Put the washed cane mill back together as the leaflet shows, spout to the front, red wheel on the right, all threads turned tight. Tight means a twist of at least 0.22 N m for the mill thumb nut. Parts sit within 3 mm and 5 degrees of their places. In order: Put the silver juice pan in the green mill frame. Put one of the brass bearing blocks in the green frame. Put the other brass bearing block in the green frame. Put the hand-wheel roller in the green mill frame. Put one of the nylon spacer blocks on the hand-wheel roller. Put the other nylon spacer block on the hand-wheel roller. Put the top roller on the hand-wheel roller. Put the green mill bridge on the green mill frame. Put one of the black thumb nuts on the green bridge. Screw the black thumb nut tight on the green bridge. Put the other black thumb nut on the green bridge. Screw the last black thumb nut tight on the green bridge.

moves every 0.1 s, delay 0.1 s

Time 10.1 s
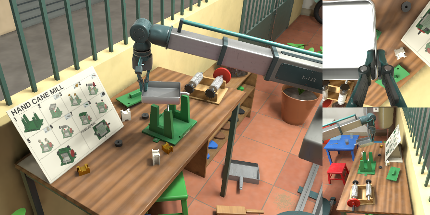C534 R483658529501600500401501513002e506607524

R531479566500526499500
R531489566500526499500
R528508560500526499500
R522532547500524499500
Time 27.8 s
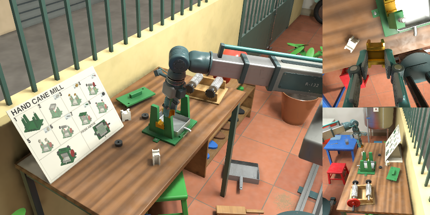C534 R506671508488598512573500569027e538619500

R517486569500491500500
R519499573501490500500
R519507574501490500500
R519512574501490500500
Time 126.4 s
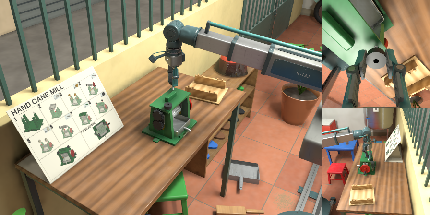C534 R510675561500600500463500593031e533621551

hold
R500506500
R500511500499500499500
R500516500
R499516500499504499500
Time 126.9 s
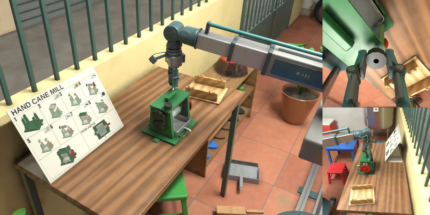C534 R510677561500600500463500593031e533623551

R500512500500523500500
R500507500500545500500
R500503500500562500500
R500502500500571500500
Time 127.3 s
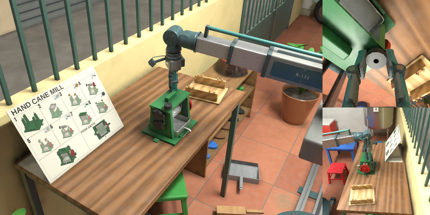C534 R510680561500600499489501599031e533626551

R500502500500575500500
R500502500500576500500
R500502500500577500500
R500502501500577500500
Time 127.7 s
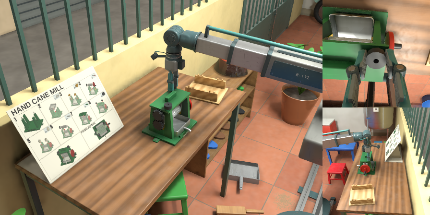C534 R510680561500600499562501578031e533626551

R500502501500577500500
R500502501500576500500
R500502501500576500500
R500502501500577500500
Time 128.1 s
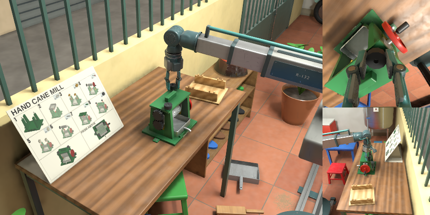C534 R510680561499600500600501509031e534626551

R500502501500577500500
R500502501500577500500
R500502501500577500500
R500502501500577500500
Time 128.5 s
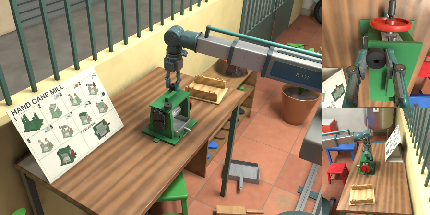C534 R510680561499600500575501433031e533626551

R500502501500577500500
R500502501500573500500
R500502501500554500500
hold
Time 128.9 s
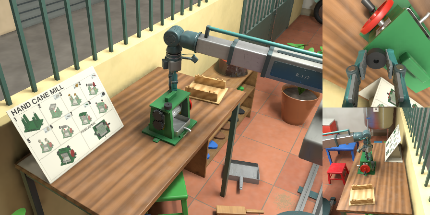C534 R510680561500600501504501400031e533626551

hold
hold
hold
hold
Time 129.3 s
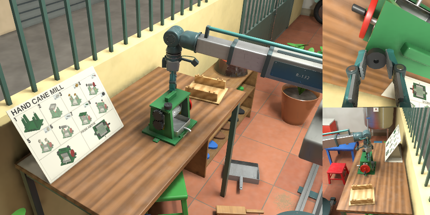C534 R510680561500600501486501401031e533626551

R500502501500501500510
R500502501500500500508
hold
hold
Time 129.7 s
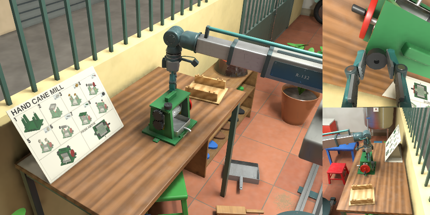C534 R510681561500600501485501401039e533626551

R500499499500496500500
R500499499500477500500
R500500500500455500500
R500500500500437500500
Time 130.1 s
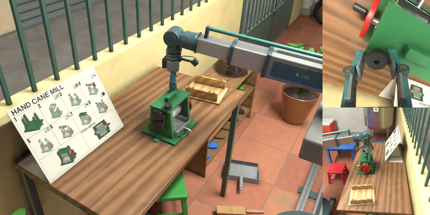C534 R510680561500600501504501400039e533626551

R500500500500428500500
R500500500500425500500
R500500500500424500500
R500500500500423500500
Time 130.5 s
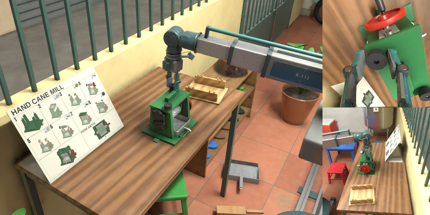C534 R510680561499600500573501431039e533626551

R500500500500423500500
R500500500500423500500
R500500500500423500500
R500500500500423500500
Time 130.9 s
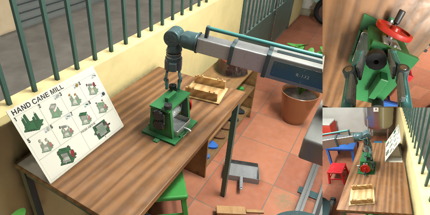C534 R510680561499600500600501506039e533626551

R500500500500423500500
R500500500500423500500
R500500500500423500500
R500500500500423500500
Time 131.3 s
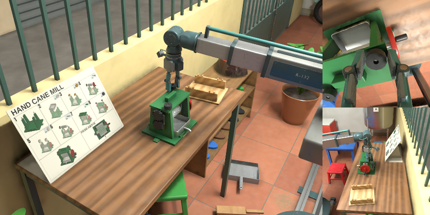C534 R510680561500600499563501578039e533626551

R500500500500423500500
R500500500500423500500
R500500500500423500500
R500500500500423500500
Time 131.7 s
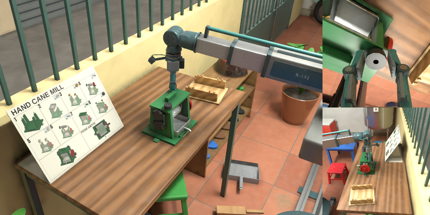C534 R510680561500600499486501599039e533626551

R500500500500423500500
R500500500500423500500
R500500500500423500500
R500500500500423500500
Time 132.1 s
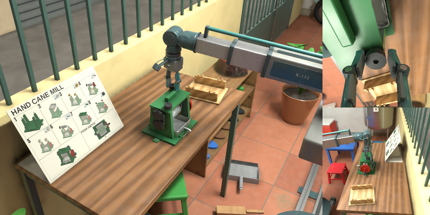C534 R510680561501600500418501557039e533626551

R500499500500423500500
R500499500500423500500
R500499500500423500500
R500500500500423500500
